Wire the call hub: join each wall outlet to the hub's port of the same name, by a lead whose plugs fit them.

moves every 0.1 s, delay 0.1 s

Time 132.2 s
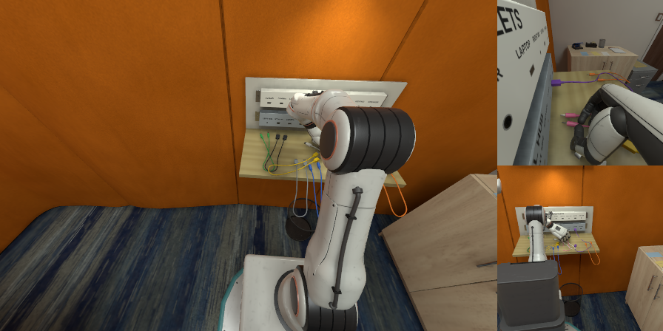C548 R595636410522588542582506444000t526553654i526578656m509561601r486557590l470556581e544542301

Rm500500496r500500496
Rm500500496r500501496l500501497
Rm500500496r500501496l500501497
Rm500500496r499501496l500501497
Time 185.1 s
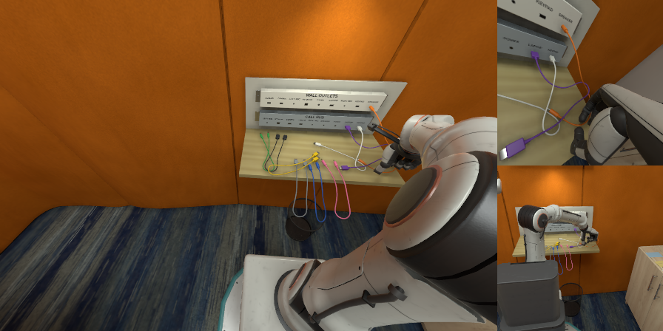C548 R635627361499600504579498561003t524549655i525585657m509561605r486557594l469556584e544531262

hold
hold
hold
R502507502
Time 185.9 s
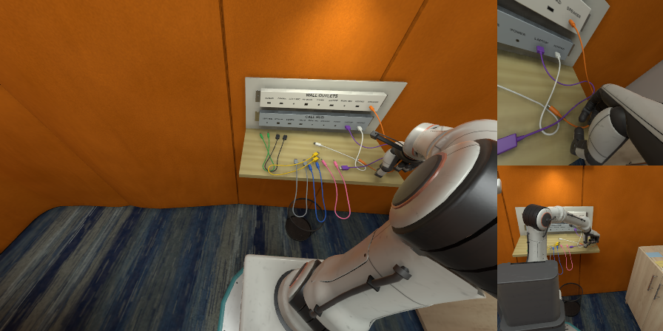C548 R638632362499600505574497567003t524549655i525585657m509561605r486557594l469556584e548531266

R500509500
R499505499
hold
Rt500504500i500495500
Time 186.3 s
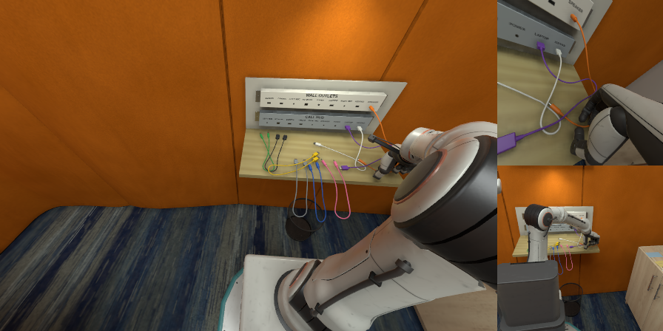C548 R639636363500600505574497567003t524549654i525585656m509561605r486557594l469556584e549532267

hold
hold
Rt500503501i500496501
Ri500496501
Rt500503501i500496501
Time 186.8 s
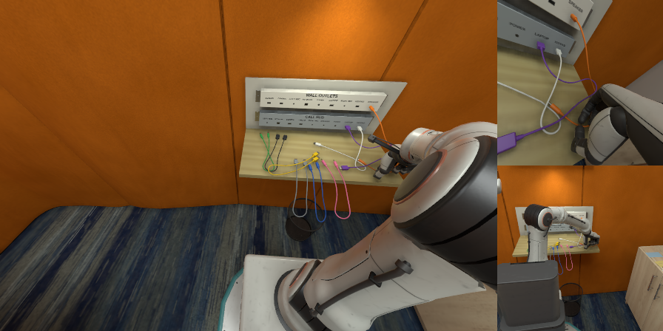C548 R639636363500600505574497567000t524553654i526580656m509561605r486557594l469556584e549532267

Rt500504500i500496500
Rt500504500
Rt500504500i500496500
Rt500504500
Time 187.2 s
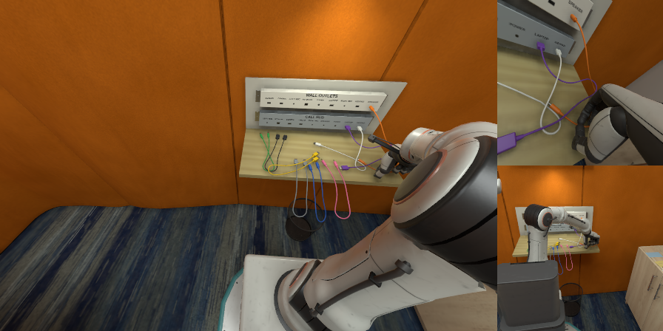C548 R639636363500600505574497567000t524556655i526576657m509561605r486557594l469556584e549532267

Rt500502499i500498499
Rt501506497i501494497m500501497r500501497l501500498
Rt501509495i502491495m500499495r500500496l501501496
Rt501510495m500500495r500500496
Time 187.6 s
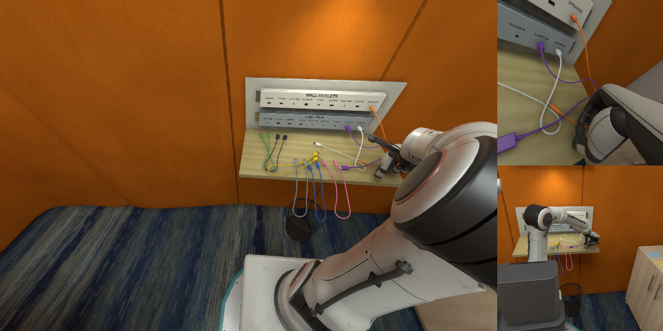C548 R639636363500600505574497567000t524557655i526576657m509562604r486557593l470556584e549532267

Rm500500495r500500496l501501496
Rm500500495r500500496l501501497
Rm500500496r500501496l501501497
Rm500500496r500501496l500501497
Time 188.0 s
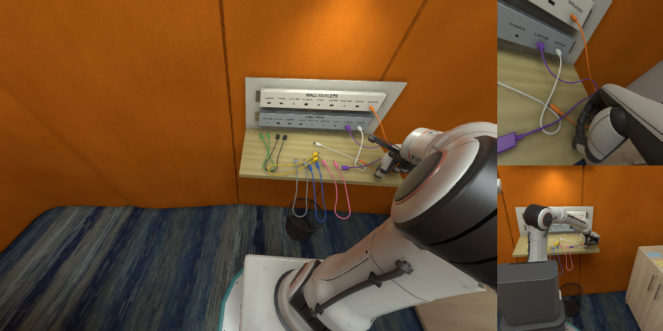C548 R639636363500600505574497567000t525557655i527576656m510562597r486557587l470557579e549532267

Rm500500496r499501496l500500497
Rm500500496r499501496l500501497
Rm500501497r499501497l500501497
R499502500m500502498r500502497
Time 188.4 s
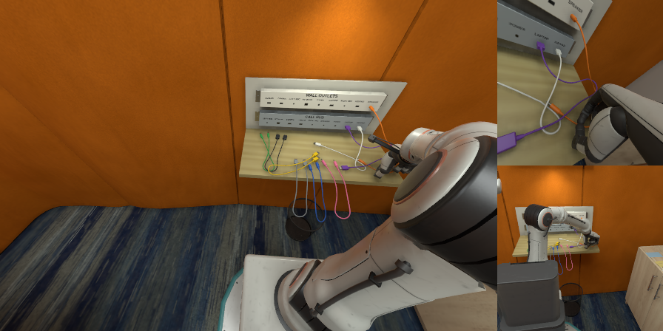C548 R639636363500600505574497567000t525557655i527576656m510562592r486558582l469558575e549532267

R500498499m500502498
R503496496r500502499l500500499
R507496492r499502499
R510497489
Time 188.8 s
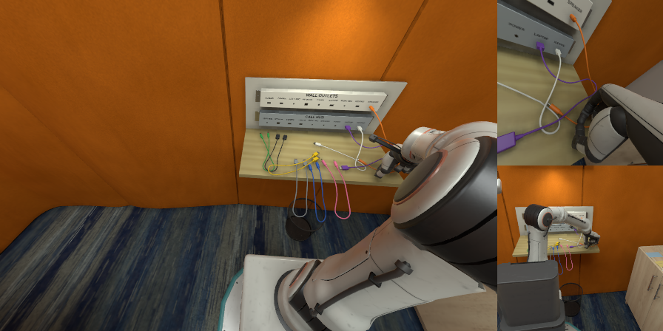C548 R639635362500600505574497567000t525557655i527576657m510564589r486560580l469559573e549532266

R511499487
R511500487
R511500487
R511500487
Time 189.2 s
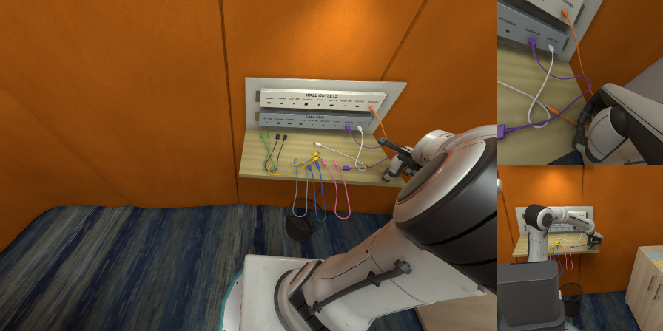C548 R643634357500600505574497567000t525557655i527576657m510564589r485561579l469559572e549532266

R511500487
R508500490
hold
R501499499
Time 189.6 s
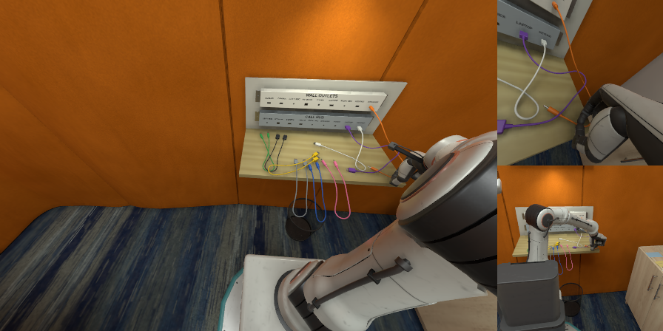C548 R648635352499600505574497567000t525557655i527576657m510564589r485561579l469559572e550532265

hold
hold
hold
R499493500496498496500
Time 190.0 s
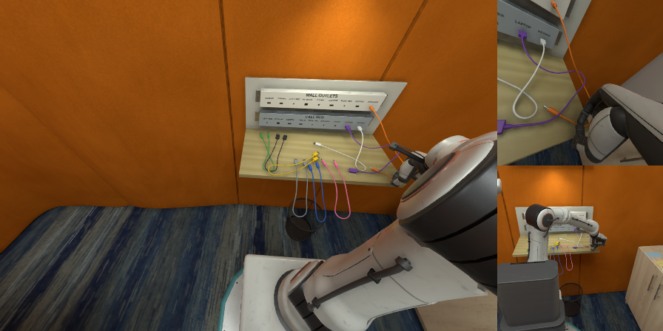C548 R649635351500600505574497567000t525557655i527576657m510564589r485561579l469559572e550532265

R499486500491495491500
R498482500490494489500
R499483499490493489500
R499483497491493490500
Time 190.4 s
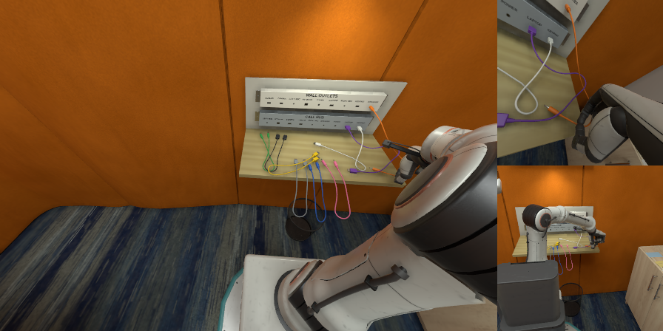C548 R649629351512599494569496572000t525557655i527576657m510564589r485561579l469559572e548531264

R499484495492493491500
R499484492493492492500
R499484490495490494500
R499485488496490495500
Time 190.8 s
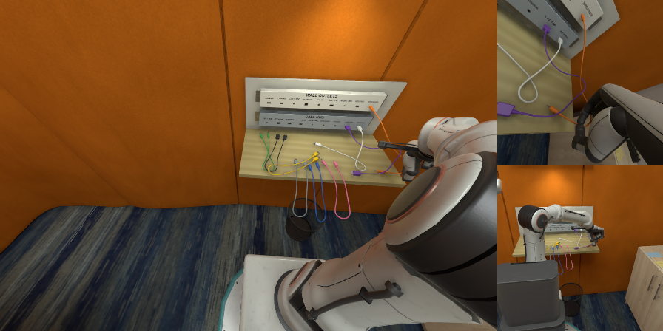C548 R650622348526595485559497581000t525557655i527576657m510564589r485561579l469559572e544531261

R499486489496492495500
R500492493498495497500
hold
R500500499
